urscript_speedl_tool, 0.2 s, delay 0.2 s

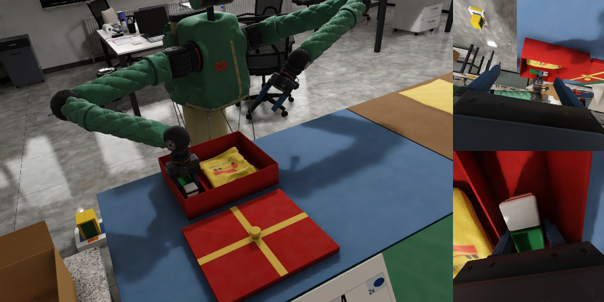R -218 743 949, 0 100 0, -90 0 -44, 59. L 104 573 1245, -67 67 -32, 43 0 -90, 110. Camera 761, -5 53 84, 99 10 0

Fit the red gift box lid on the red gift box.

speedl(in_tool([-0.003, -0.003, -0.075, 0.00, 0.00, 0.00]), a=5) # right
rq_move(119) # right
speedl(in_tool([0.000, 0.000, 0.000, 0.00, 0.00, 0.00]), a=5) # left
rq_move(0) # left
